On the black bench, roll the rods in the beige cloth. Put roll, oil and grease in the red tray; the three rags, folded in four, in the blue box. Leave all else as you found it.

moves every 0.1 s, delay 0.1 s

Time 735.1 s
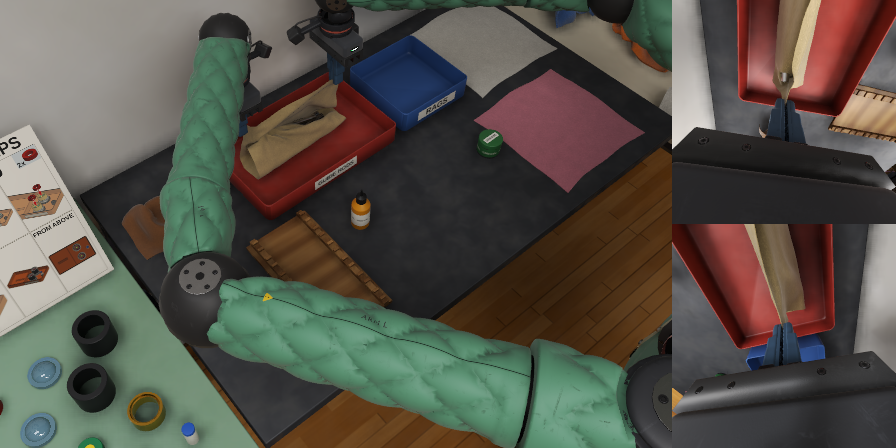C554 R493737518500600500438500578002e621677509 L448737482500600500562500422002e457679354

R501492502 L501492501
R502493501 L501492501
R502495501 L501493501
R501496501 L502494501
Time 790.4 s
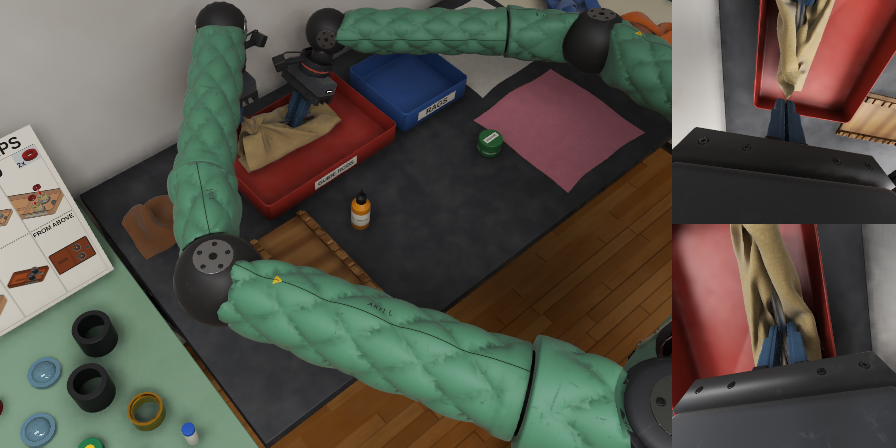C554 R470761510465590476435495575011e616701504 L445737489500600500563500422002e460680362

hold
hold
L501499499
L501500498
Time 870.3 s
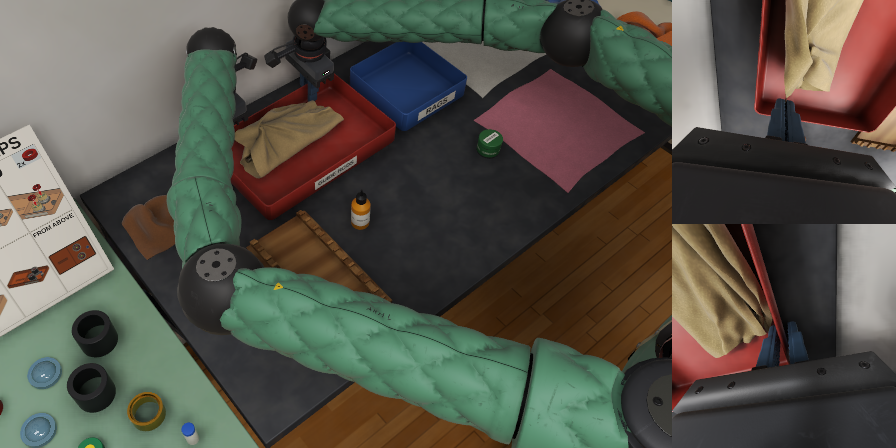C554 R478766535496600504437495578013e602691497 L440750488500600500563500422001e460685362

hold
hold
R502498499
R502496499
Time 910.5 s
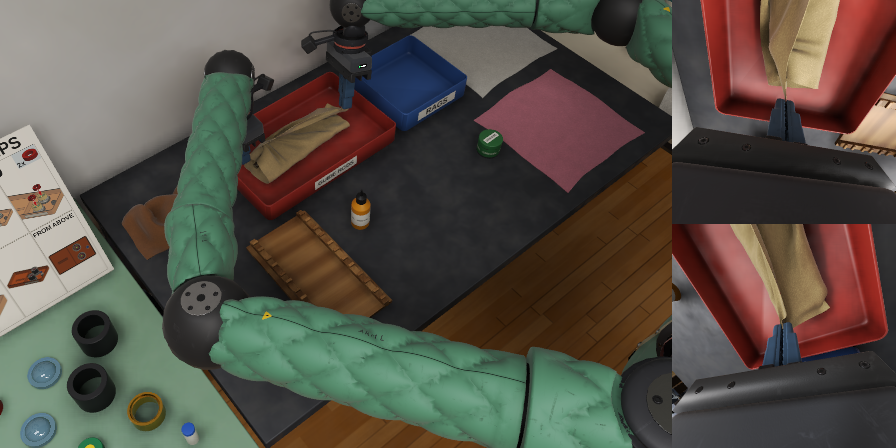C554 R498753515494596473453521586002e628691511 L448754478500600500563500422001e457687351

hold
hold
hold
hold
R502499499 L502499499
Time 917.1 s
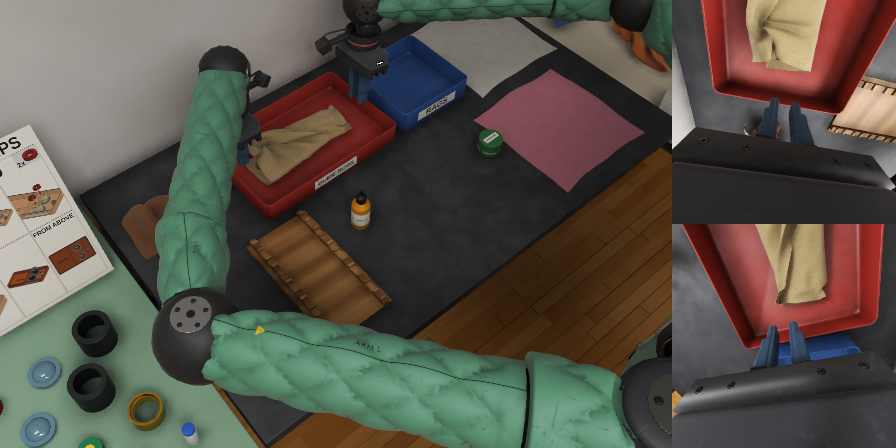C554 R505747515495599488439506579016e635685515 L447746472500600500563500422016e455685345

R505490501505498502500 L500489497e502499508
R504493501503499501500 L501493498e502502509
Re493500497 L501495499e502503510
Le503506510
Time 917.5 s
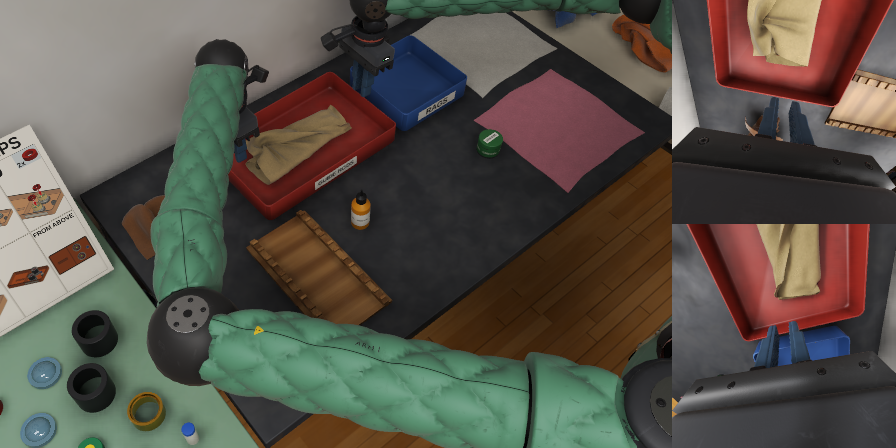C554 R507744516493600494438500578016e638682516 L447743470500600500563500422016e454683343

Re491502497
L502500499e503504511
Re492508497
Le503501511
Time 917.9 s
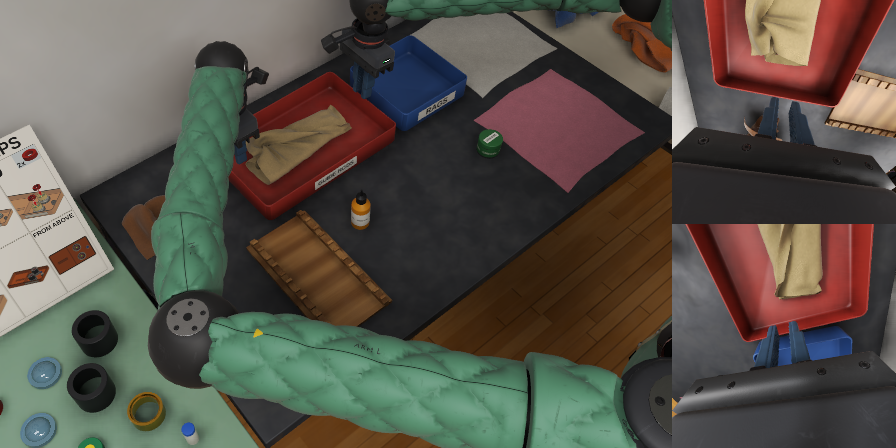C554 R506743516493600495438500578016e638680516 L446741471500600500563500422016e454682343

Re491510497
Le503500511
R502500499e491509497
R501494500e492503497 L501494501
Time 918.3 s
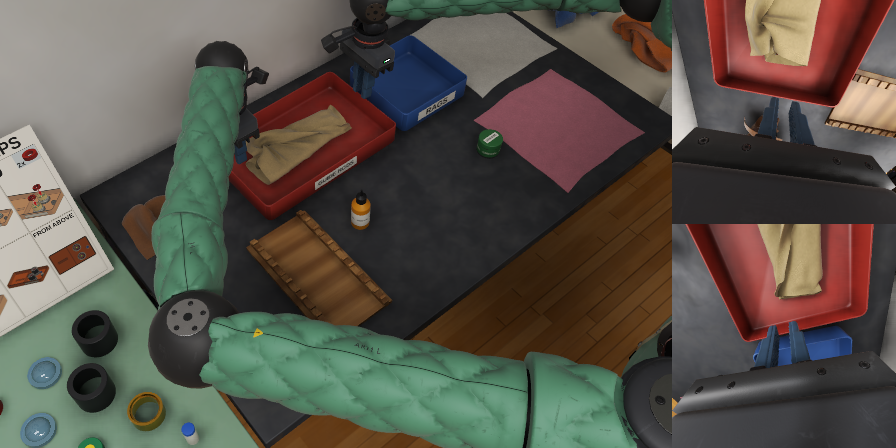C554 R507743516493600494438500578016e638681516 L446742471500600500563500422016e454684343

hold
hold
hold
hold
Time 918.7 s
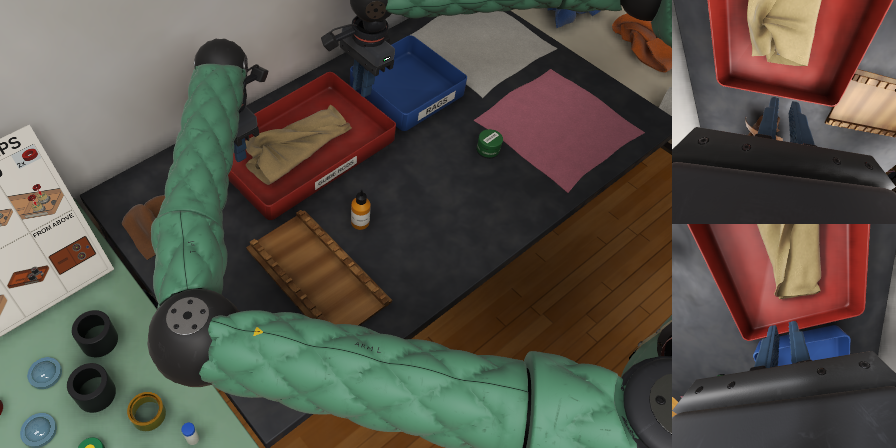C554 R507743516493600494438500578016e638680516 L447742471500600500563500422016e454683343

R501498500
hold
hold
hold
hold
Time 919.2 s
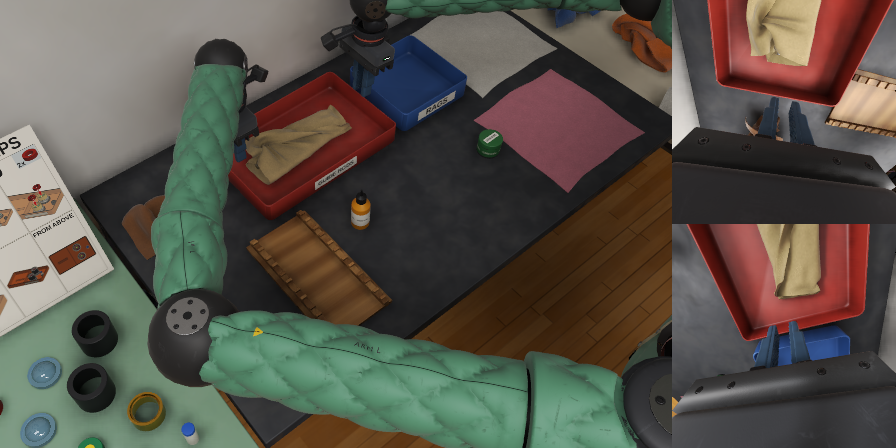C554 R507743516493600494438500578016e638681516 L447742471500600500563500422016e454683343

hold
L502498501500498500539
L502498503500496501500
L503498507500492501500
L504498510499488501500
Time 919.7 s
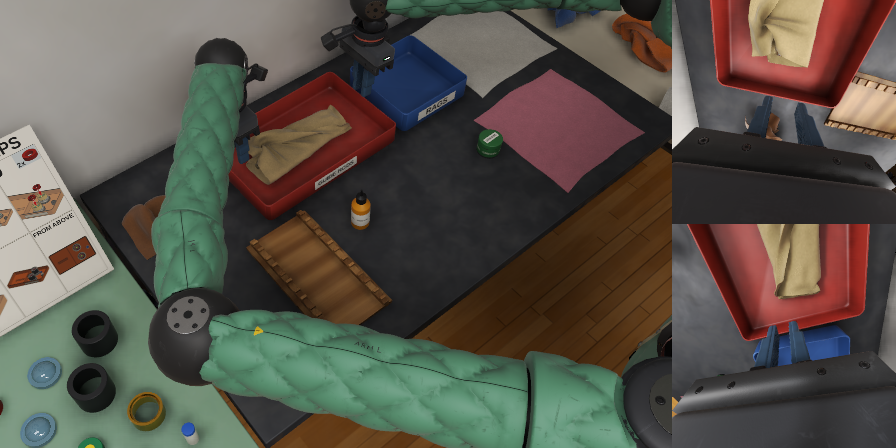C554 R507743516493600494438500578016e638681516 L447742471500600500565500424044e455683344

L504498512499485501500
L503497514500483502500
L504497515500482502500
L504497514499483502500
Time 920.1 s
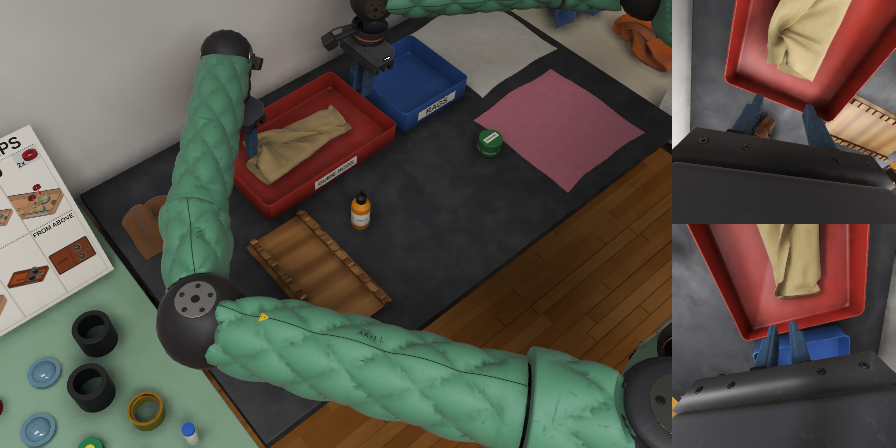C554 R507743516493600494438500578016e638681516 L448742478498600499582501443055e457683352

L504497514499483502500
L504497515500482502500
L504498515500482502500e510500526
L504499513500483502500
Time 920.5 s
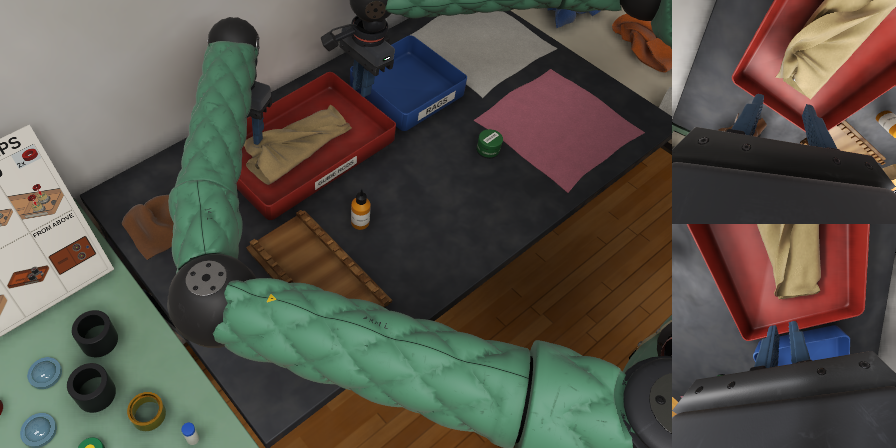C554 R507743516493600494438500578016e638680516 L449741483496600497593502464055e459683357

L503499512500483502500
L504501513500482502500
L504502512500482503500
L504501512500483503500
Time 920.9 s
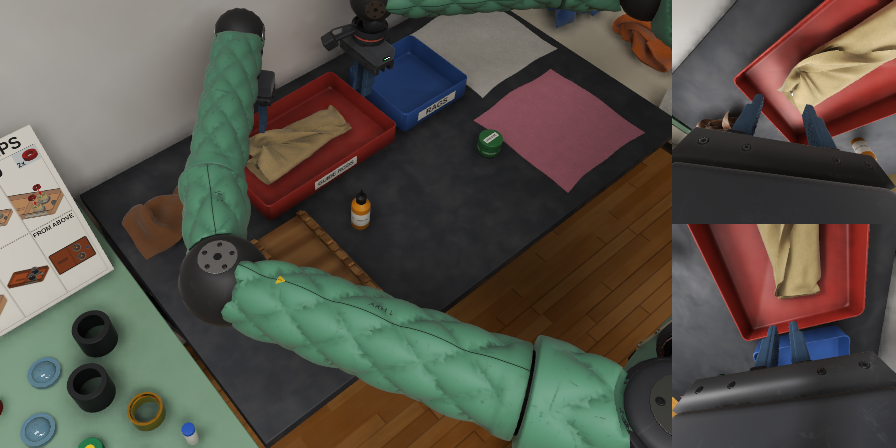C554 R507743516493600494438500578016e638681516 L450742489495600496599505490055e461683364

L504501512501483503500
L504502513501482503500
L504502512500483503500
L503501511500483503500e514504528
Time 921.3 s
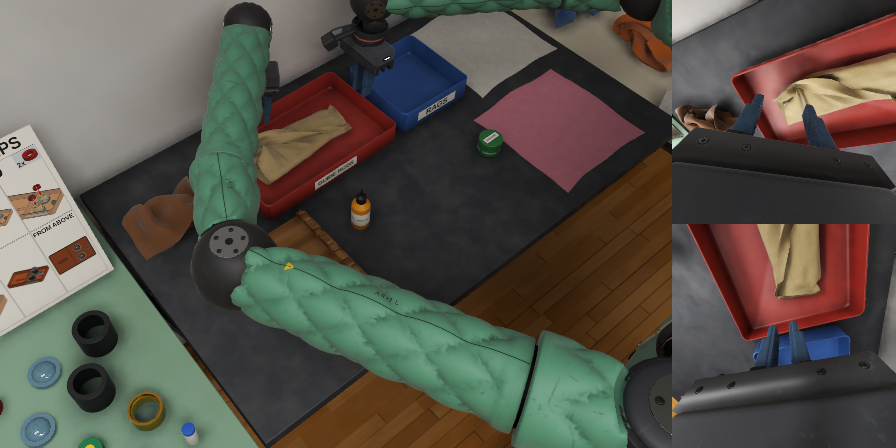C554 R507743516493600494438500578016e638681516 L451743495492599494598509517055e464684371

L504501512500482502500e515502526
L503502512500483502500
L504506511500484503500
L503509509500485504500
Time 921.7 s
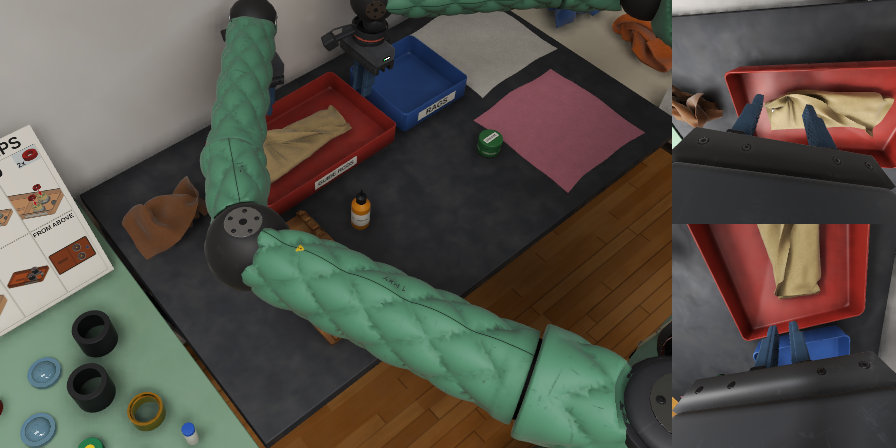C554 R507743516493600494438500578016e638681516 L452745501490599491588513545055e469684379

L502514508500487504500
L502517506500489503500
L501517502500493502500
L502515500
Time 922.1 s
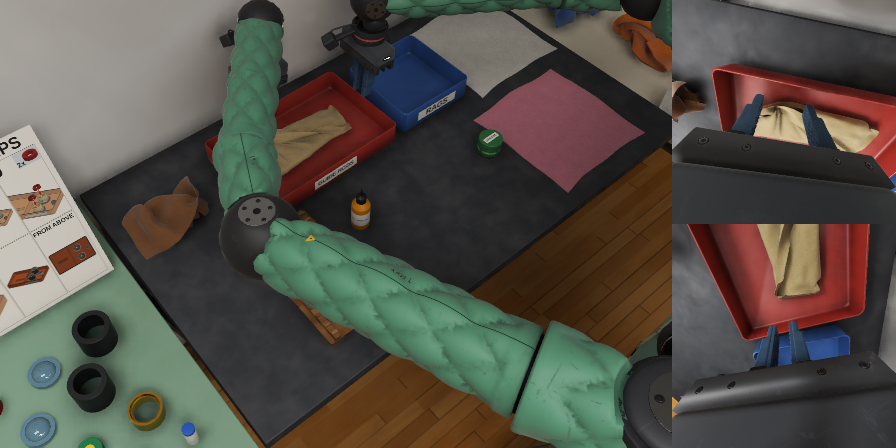C554 R507743516493600494438500578016e638681516 L452751504487599489578517560055e471687383

L502513498
L503512496
L505507493
L507502492e503504503
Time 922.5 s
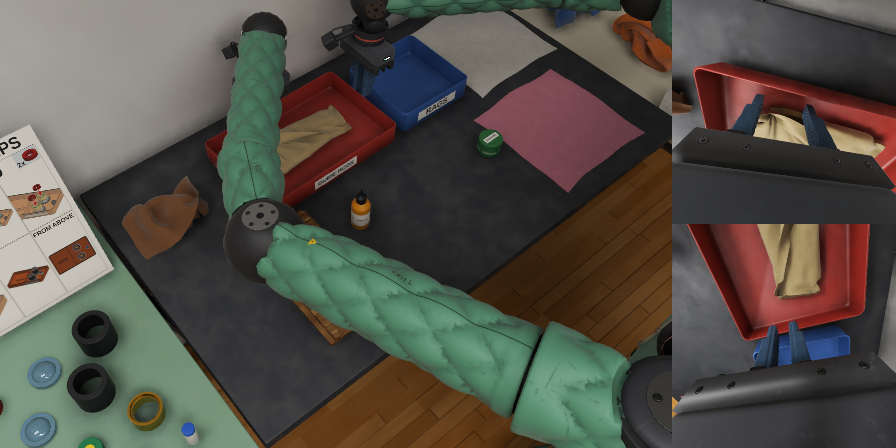C554 R507743516493600494438500578016e638681516 L453758504487598488577518561055e472691383

L508500492
L508499491
L507498490
L507498490
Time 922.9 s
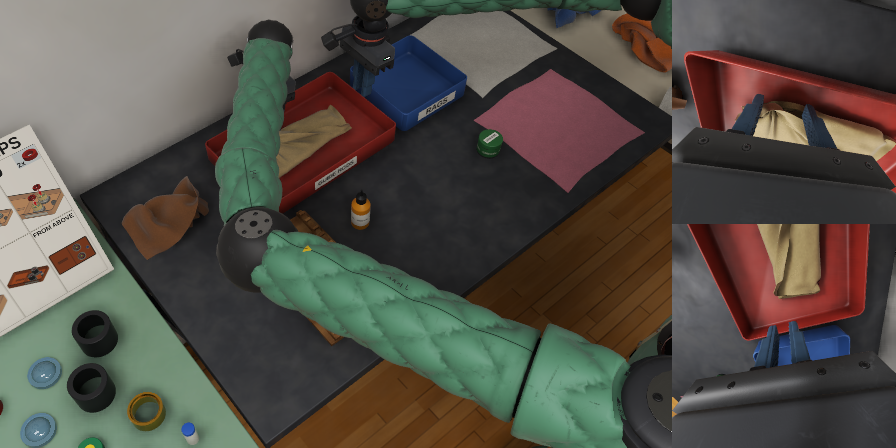C554 R507743516493600494438500578016e638680516 L456760500486598489577518561055e469691378

L508498491
L508498491
L508498491
L508499491
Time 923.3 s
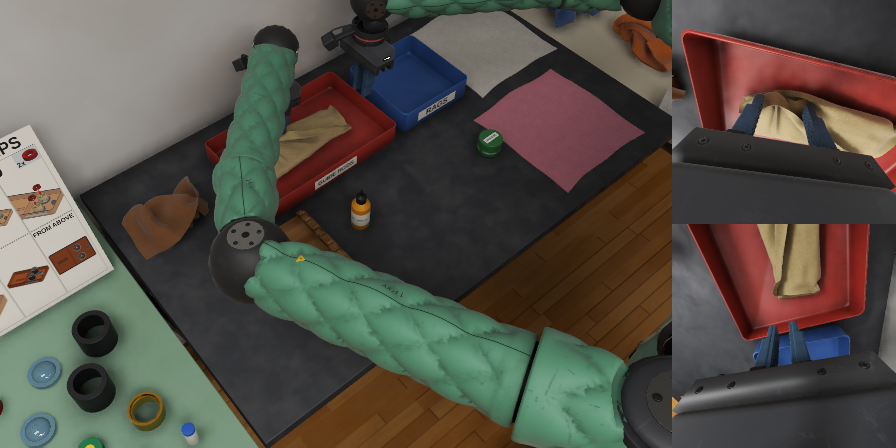C554 R507743516493600494438500578016e638680516 L459759497486598489577518561055e467691376

L508499492
L506499493
L505498495
L503498496
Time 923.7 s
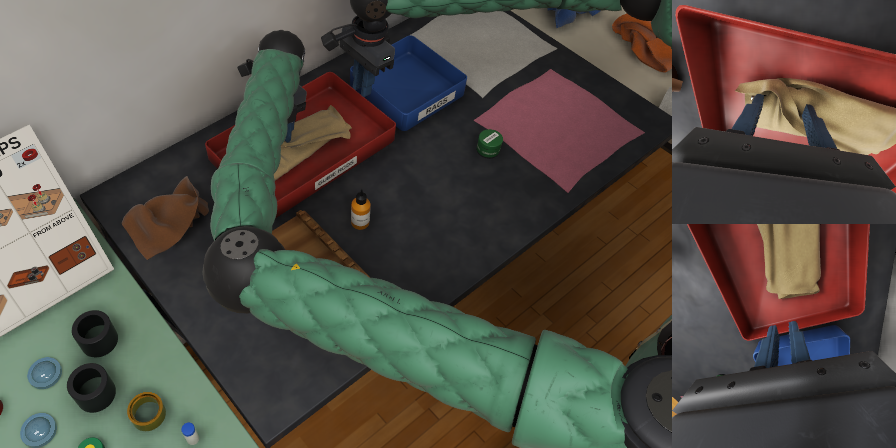C554 R507743516493600494438500578016e638680516 L461760493486598489577518561055e466691372

hold
hold
hold
hold
hold
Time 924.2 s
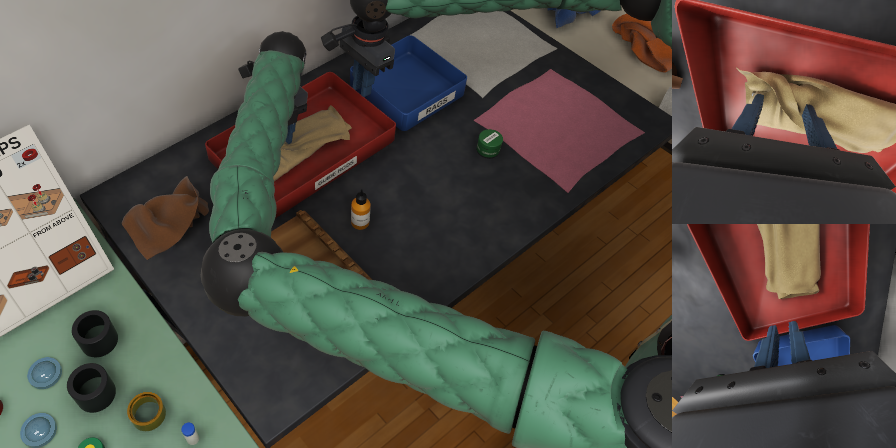C554 R507743516493600494438500578016e638681516 L462760493487598489577518561055e465691372

hold
hold
hold
hold
hold
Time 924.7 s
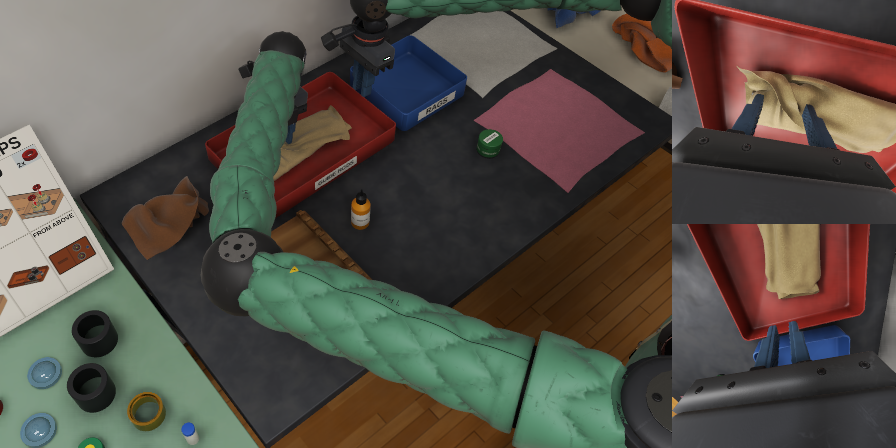C554 R507743516493600494438500578016e638680516 L462759493487598489577518561055e465691372

hold
hold
hold
hold
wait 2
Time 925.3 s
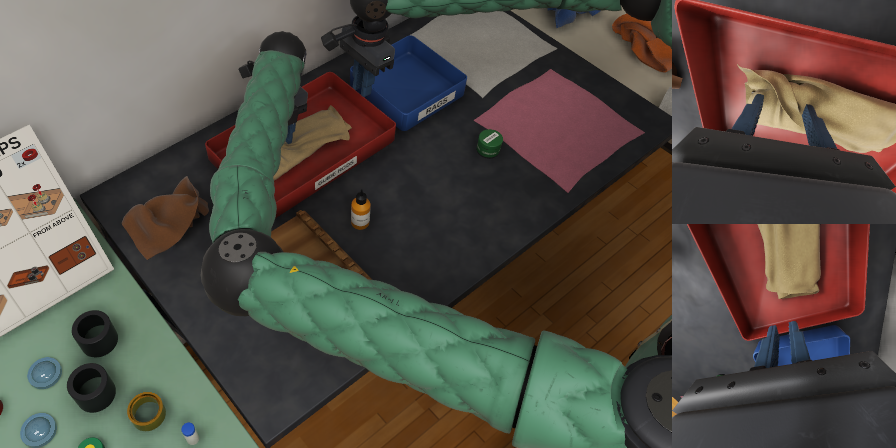C554 R507743516493600494438500578016e638680516 L462759493487598489577518561055e465691372

hold
hold
hold
hold
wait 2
